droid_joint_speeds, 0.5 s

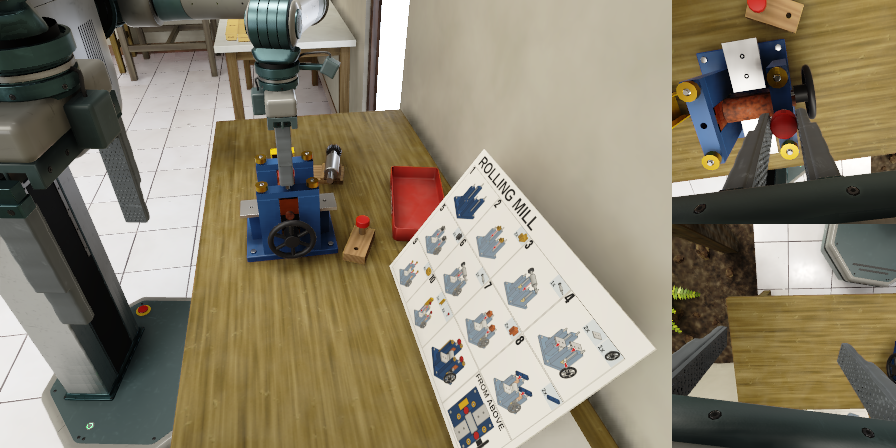R joints 11 108 6 126 -65 94 -144, 368 -477 1139, 0 0 -100, 0 100 0, 128. L joints 90 5 -85 103 91 -94 -73, 489 -97 997, 0 0 -100, 16 -99 0, 29. Torso joints 709. Base. Camera 593 -789 1424, -1 79 -62, 100 2 0

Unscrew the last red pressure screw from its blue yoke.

[0.00, 0.03, 0.03, -0.02, 0.03, 0.01, -0.01, 0.00, 0.06, 0.01, -0.02, 0.01, 0.05, 0.04, 2.09, 0.82, -0.015, 0.000, 0.000, 0.000]
